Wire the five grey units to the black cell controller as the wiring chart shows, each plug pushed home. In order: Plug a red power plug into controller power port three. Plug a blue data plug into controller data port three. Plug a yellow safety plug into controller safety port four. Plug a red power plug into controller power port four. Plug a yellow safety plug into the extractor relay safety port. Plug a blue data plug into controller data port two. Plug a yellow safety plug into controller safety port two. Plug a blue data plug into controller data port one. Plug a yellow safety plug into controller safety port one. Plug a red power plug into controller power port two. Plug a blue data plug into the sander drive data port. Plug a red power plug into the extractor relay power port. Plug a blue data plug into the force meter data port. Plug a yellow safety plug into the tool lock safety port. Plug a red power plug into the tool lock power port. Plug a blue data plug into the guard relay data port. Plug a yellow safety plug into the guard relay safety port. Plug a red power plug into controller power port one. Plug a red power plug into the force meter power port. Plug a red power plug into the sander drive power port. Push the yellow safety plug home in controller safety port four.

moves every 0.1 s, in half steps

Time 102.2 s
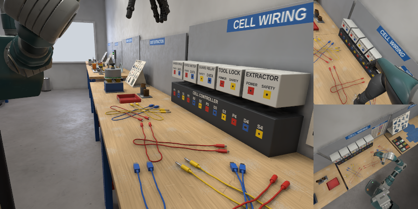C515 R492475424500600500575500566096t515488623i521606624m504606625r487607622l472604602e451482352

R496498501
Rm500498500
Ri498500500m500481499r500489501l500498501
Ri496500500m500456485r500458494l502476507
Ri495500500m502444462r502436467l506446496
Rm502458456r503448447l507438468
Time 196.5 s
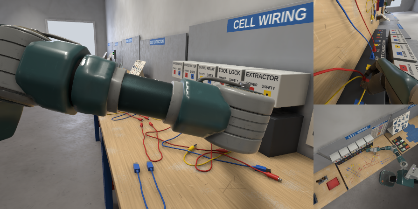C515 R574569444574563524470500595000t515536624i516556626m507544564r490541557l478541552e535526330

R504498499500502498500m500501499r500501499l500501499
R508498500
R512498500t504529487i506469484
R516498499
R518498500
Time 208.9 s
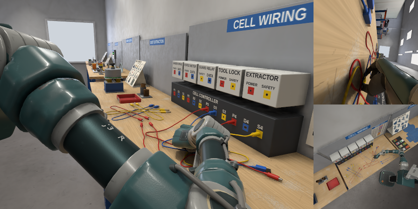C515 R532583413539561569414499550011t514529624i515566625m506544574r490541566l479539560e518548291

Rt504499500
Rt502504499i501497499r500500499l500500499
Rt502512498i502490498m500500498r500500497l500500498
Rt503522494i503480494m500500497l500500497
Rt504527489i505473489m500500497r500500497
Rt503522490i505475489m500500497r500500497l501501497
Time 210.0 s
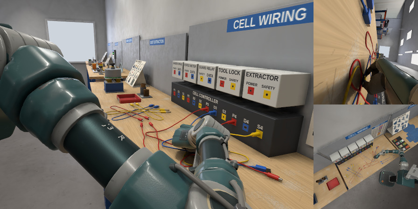C515 R532583413539561569413499550000t515539622i516561624m507544567r490541559l479540554e518548291

R511448496498506500500e519460492
R527414492500516500500t502519492i503478490m500500497r500501498l500501498
R546400486500530498500t502511496i502486495r500501498
R560396484500540498500t501507498i501490497m500501498
R566398484500544500500r500501499l500501499e509466494
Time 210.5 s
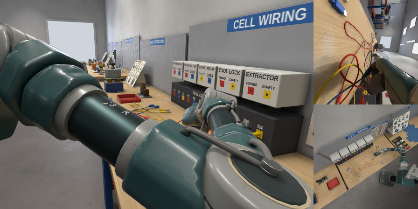C515 R543562410552562559425500567000t515537623i516561624m507544563r490542556l478541551e523533288

R571400486500546500500t501510497i501489496r500501499e509480504
R573402485500548500500t502513495i503486495
R577408488500546500500t502517494i503483494
R587416495500542498500t502519492i503480492
R589442506500530498500t502516494i502483494
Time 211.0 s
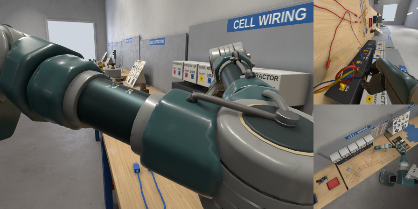C515 R565537407571562533458499591000t515537623i516560624m507545563r490543555l478542550e528522291

R581476516500516500500t502519493i504480492
R554496515500506500500t502522491i504477490
R522500506500502498500t503525489i505474488
Rt503522491i501476490
Rt504513495i497485494
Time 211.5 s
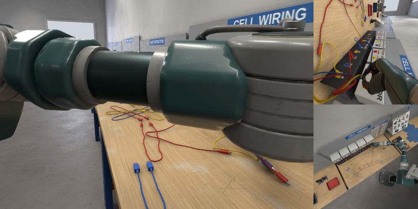C515 R578534409574562527465500594000t512538623i518560625m507545563r490543555l478542550e531509295

Rt505510497i500488496
Ri501487496
hold
hold
hold
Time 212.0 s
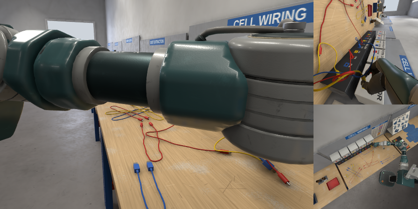C515 R578534409574562527465500594001t515536623i516560625m507545563r490543555l478542550e531509295

hold
hold
hold
R498494500500502502500
R501488504499506504500
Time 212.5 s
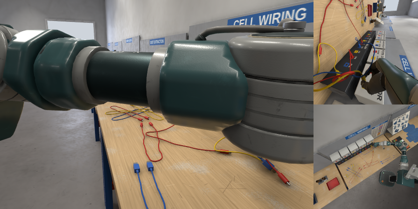C515 R578534409574562527466500594001t515536624i516560625m507545563r490543555l478542550e531508295

R503488504497506505500
R503490504497504505500
R502494502
R504496501500502502500
R504498501
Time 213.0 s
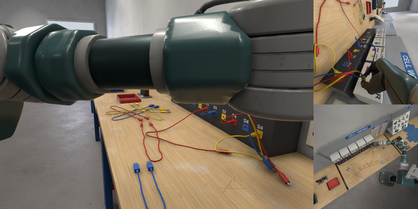C515 R580532410572565523469500595001t515536624i516560625m507545563r490543555l478542550e532501298

R505498503
R505500503
R504498501
R506498499t501515495i503485494
R498500498t501519493i503481492
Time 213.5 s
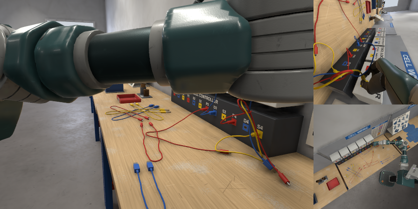C515 R581532411572566523469500595001t516537624i516560625m507545563r490543555l478542550e532498299

Rt501520492i503480492
hold
hold
hold
hold
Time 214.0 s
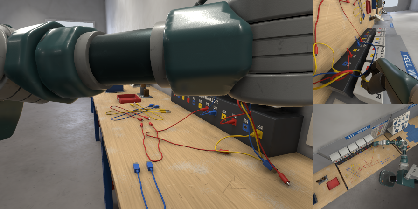C515 R580532411572566523469500595000t516537623i516559625m507545563r490543555l478542550e532499298

Rt502523491i504478491
Rt503525489i505475489
Rt503528487i506472487
hold
hold
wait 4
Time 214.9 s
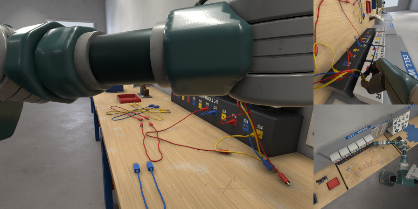C515 R580532411572565523469500595000t516538623i516559625m507545563r490543555l478542550e532499298

R493498495
R489496494
R489498496498496502500t502524489i505475488
R489498498499492504500t501516494i503482493
R491498498499490504500t501511496i502487495
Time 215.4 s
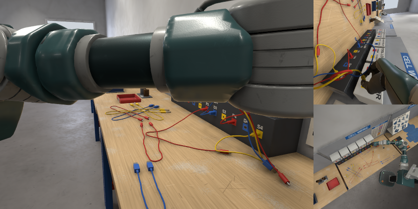C515 R579532410570567525467500594000t515537623i516560625m507545563r490543555l478542550e532501297

R493498497499490504500
R496498499499494504500t501512496i502487496
hold
R496498499
hold
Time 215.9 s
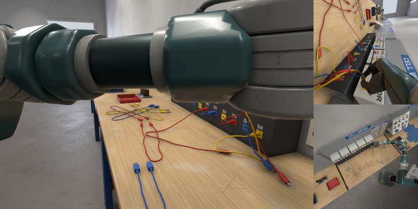C515 R578532410567569527462500593001t515536624i516560625m507545563r490543555l478542550e532501297

hold
hold
hold
hold
hold
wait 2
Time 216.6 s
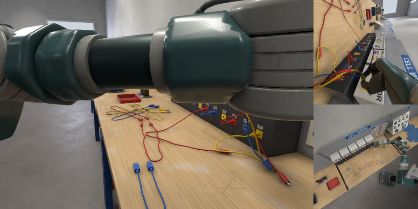C515 R578532410567569527463500593001t515536624i516560625m507545563r490543555l478542550e532501297

hold
hold
hold
hold
hold
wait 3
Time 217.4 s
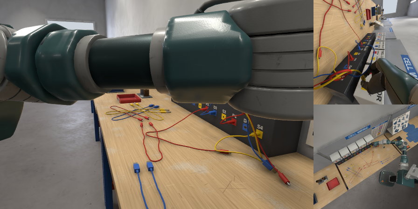C515 R578532410567569527463500593001t515536624i516560625m507545563r490543555l478542550e531501297

hold
hold
hold
hold
hold
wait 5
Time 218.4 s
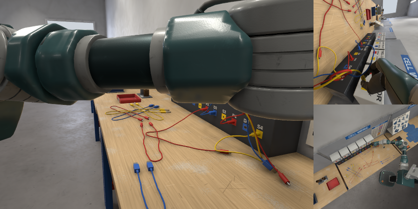C515 R578532410567569527463500593001t515536624i516560625m507545563r490543555l478542550e532501297

R498496498500502498500
R498494498500504498500
R500496500
R502498502
R505498503
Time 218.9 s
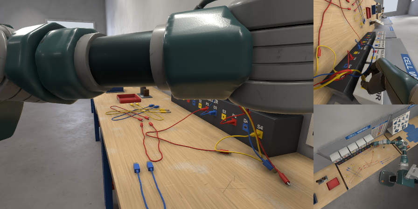C515 R579532410568568526464500593001t515536624i516560625m507545563r490543555l478542550e532500298

R507498503
R504498501
R502498500
R502498500t502515495i503485495
Rt502518493i503482493
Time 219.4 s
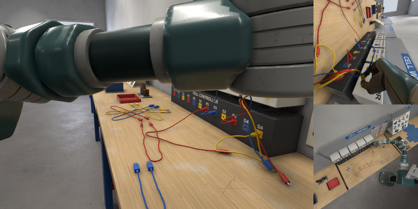C515 R581532411568569526464500593001t516537624i516560625m507545563r490543555l478542550e532497299

Rt502521492i504479491
Rt502524490i504476489
R496498499t502527488i504473487
Rt503526488
hold
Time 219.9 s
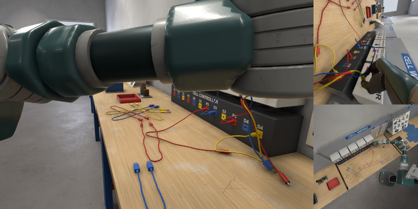C515 R581532411568568526464500593000t515537624i517559625m507545563r490543555l478542550e532498299

R496498499
hold
hold
Rt504519493i503480492
Rt503512496i501488495
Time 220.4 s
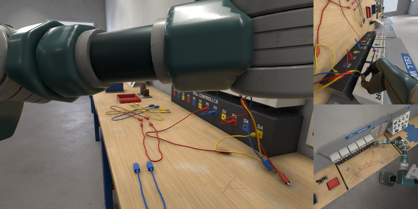C515 R581532411568568526464500593000t515537624i517559625m507545563r490543555l478542550e532498299

hold
hold
hold
hold
hold
hold
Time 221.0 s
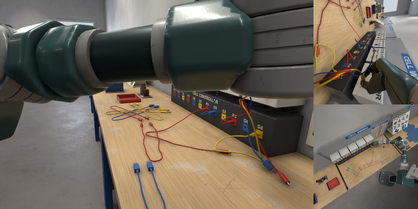C515 R581532411568568526464500593001t516537624i516560625m507545563r490543555l478542550e532498299

hold
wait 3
R497500496502498498500
hold
R497498496502498498500
R496498499
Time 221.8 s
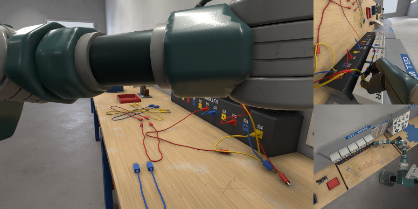C515 R581532411569567528463500593001t516537624i516560625m507545563r490543555l478542550e532499298

hold
hold
hold
hold
hold
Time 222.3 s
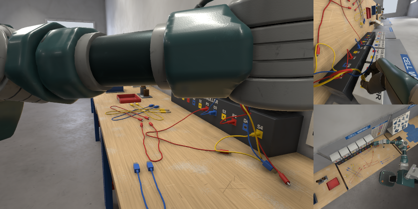C515 R581532411569567528463500593001t516537624i516560625m507545563r490543555l478542550e532500298

hold
hold
Rt500513495i502488496
hold
R498498498498498500500
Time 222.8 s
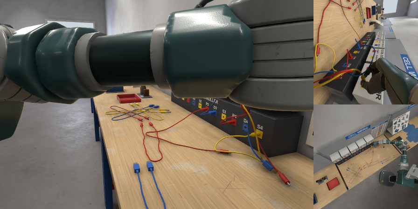C515 R581532411569567528463500593001t516537624i516560625m507545563r490543555l478542550e532500298

R500498500
R505498503500500500500
R507498503
R506498501
R506498501
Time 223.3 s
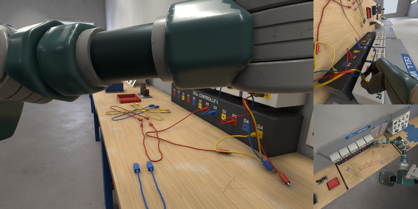C515 R583532412568568528462500593001t516537624i516560625m507545563r490543555l478542550e532497300

R507498503
R509498502t501514495i502486495
R511498502t501517494i503483494
R513498502t501520492i504480492
R513498502t501522491i504477491
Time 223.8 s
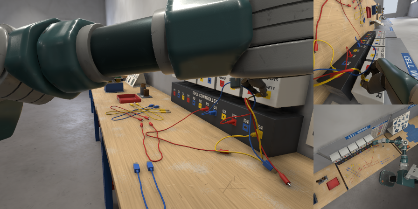C515 R585532412568568528462500592000t517538623i518560625m507545563r490543555l478542550e532494302

R511498502t501525489i503474488
R513500502t502527487i502471486
R515500503
R515500505
R517500505
